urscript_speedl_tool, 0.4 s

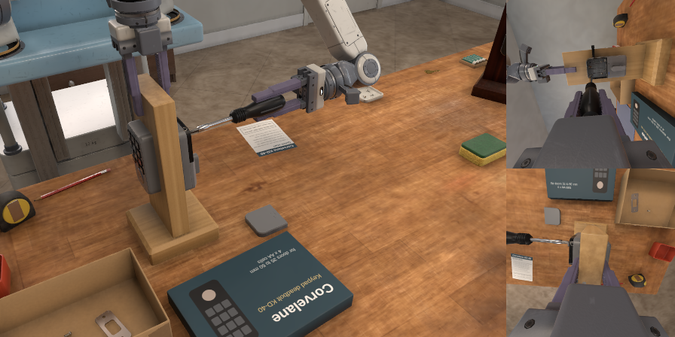R -165 365 664, 1 100 -1, -86 0 -52, 35. L 9 418 748, -84 4 -53, 3 100 2, 29. Camera 649, 0 60 80, 100 1 0

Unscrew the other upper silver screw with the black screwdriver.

speedl(in_tool([0.000, 0.000, 0.000, 0.00, 0.00, 0.00]), a=5) # right
rq_move(175) # right
speedl(in_tool([-0.001, -0.001, 0.012, 0.00, 0.00, 0.00]), a=5) # left
rq_move(195) # left
